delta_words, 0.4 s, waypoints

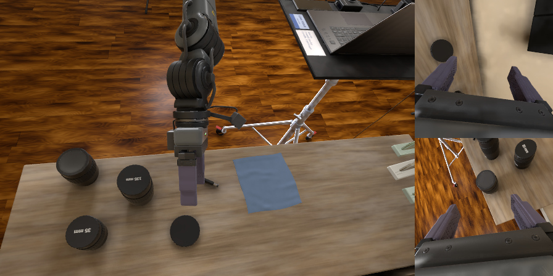R -427 400 229, 62 77 10, -10 20 -97, 94. L 19 433 142, 9 63 -77, -19 -75 -64, 94. Camera 1515, 9 86 51, 99 -10 0

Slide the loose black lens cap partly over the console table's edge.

R down 38 tipaway 0 L down 38 near 1 tipaway 0
